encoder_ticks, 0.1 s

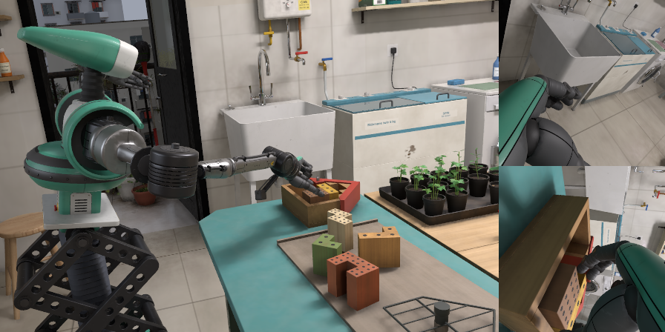R joints 83 78 -84 107 99 -21 -82, 603 -287 878, 76 -11 -64, 15 99 0, 71, tips 15 4 124, 24 90 126, 6 90 126, -10 40 62, -21 38 57. L joints 5 50 84 131 78 -102 79, 323 485 1175, 76 -47 -45, -50 -87 7, 96, tips 15 12 123, 21 -106 124, 4 -106 125, -13 -107 122, -28 -104 102. Torso joints 187. Base. Camera -53 -1352 1324, 38 88 -28, 90 -42 -8
2996,2935,1091,3261,3178,1804,1118,71,15,4,124,24,90,126,6,90,126,-10,40,62,-21,38,57,2099,2615,3002,3534,2932,884,2947,96,15,12,123,21,-106,124,4,-106,125,-13,-107,122,-28,-104,102,187,0,0,2048

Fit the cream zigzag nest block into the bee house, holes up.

3021,2945,1134,3244,3261,1708,1069,74,15,2,124,23,91,125,6,91,126,-10,39,65,-21,38,57,2099,2615,3002,3535,2932,884,2948,96,15,12,123,21,-106,124,4,-106,125,-13,-107,122,-28,-104,102,188,0,0,2048
